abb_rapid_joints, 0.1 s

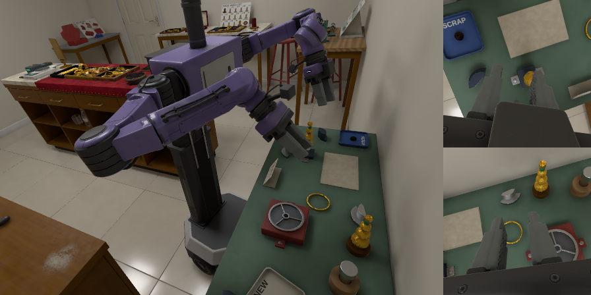R joints 90 69 100 134 31 88 37, 517 -202 217, 72 7 -69, 10 -99 0, 28. L joints 109 47 85 120 59 91 -148, 485 97 208, 39 -15 -91, -28 -96 4, 36. Torso joints 773. Base. Camera 662 -667 578, -53 61 -58, 81 58 -13
T_ROB_R: MoveAbsJ [90.3,69.1,99.7,134.0,30.6,87.6,37.4], vmax, fine, tool0;
T_ROB_R: g_MoveTo 28.5;
T_ROB_L: MoveAbsJ [109.3,47.4,85.4,120.4,59.2,91.0,-148.0], vmax, fine, tool0;
T_ROB_L: g_MoveTo 36.4;
Set_torso [773.3];
Set_base [0.0,0.0,0.0];

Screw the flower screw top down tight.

T_ROB_R: MoveAbsJ [90.4,69.0,99.7,134.0,30.5,87.6,37.4], vmax, fine, tool0;
T_ROB_L: MoveAbsJ [108.3,55.6,85.6,128.1,48.1,85.0,-134.8], vmax, fine, tool0;
